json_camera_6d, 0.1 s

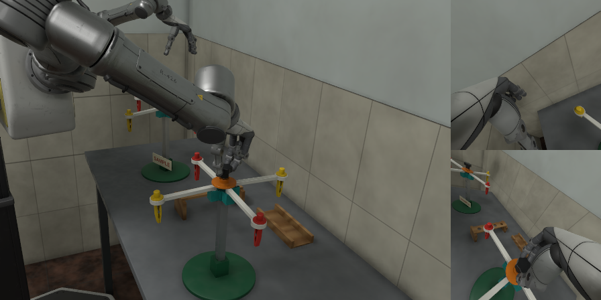R 1 37 925, -14 89 43, 58 -28 77, 29, tips 14 25 134, 26 71 136, 7 71 135, -11 47 60. L -177 -392 1613, -5 92 39, -80 20 -57, 104, tips 9 10 133, 25 -112 135, 7 -113 135, -11 -113 131. Base. Camera 705, 5 -92 -39
{"right": {"position": [0.001, 0.037, 0.925], "rotation": [-0.802, -0.356, 0.479, 0.580, -0.277, 0.766], "gripper": 0.029, "thumb": [0.014, 0.025, 0.134], "index": [0.026, 0.071, 0.136], "middle": [0.007, 0.071, 0.135], "ring": [-0.011, 0.047, 0.060]}, "left": {"position": [-0.177, -0.392, 1.613], "rotation": [0.602, 0.338, -0.723, -0.797, 0.195, -0.572], "gripper": 0.104, "thumb": [0.009, 0.010, 0.133], "index": [0.025, -0.112, 0.135], "middle": [0.007, -0.113, 0.135], "ring": [-0.011, -0.113, 0.131]}, "base": [0.000, 0.000, 0.000]}

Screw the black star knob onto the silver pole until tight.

{"right": {"position": [0.001, 0.036, 0.926], "rotation": [-0.834, -0.326, 0.445, 0.538, -0.299, 0.788], "gripper": 0.029, "thumb": [0.015, 0.026, 0.134], "index": [0.026, 0.072, 0.136], "middle": [0.007, 0.071, 0.135], "ring": [-0.011, 0.047, 0.060]}, "left": {"position": [-0.177, -0.392, 1.613], "rotation": [0.602, 0.338, -0.723, -0.797, 0.195, -0.572], "gripper": 0.104, "thumb": [0.009, 0.010, 0.133], "index": [0.025, -0.112, 0.135], "middle": [0.007, -0.113, 0.135], "ring": [-0.011, -0.113, 0.131]}, "base": [0.000, 0.000, 0.000]}
